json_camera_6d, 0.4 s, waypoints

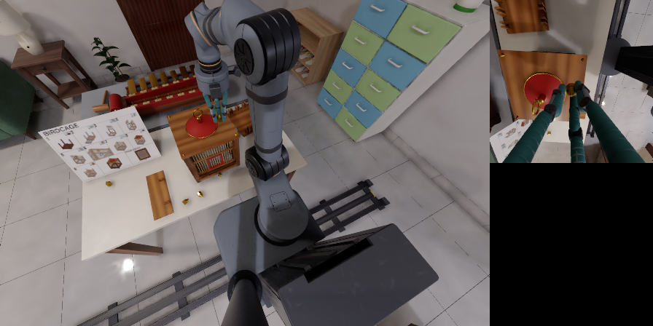R -101 -183 676, -1 50 87, 95 27 -15, 24. Base. Camera 874, 0 -50 -87
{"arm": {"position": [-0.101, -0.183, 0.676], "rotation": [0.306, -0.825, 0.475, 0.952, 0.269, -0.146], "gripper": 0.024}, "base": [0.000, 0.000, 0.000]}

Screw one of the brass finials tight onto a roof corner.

{"arm": {"position": [-0.052, -0.142, 0.725], "rotation": [0.142, -0.859, 0.492, 0.990, 0.124, -0.069], "gripper": 0.016}, "base": [0.000, 0.001, 0.000]}
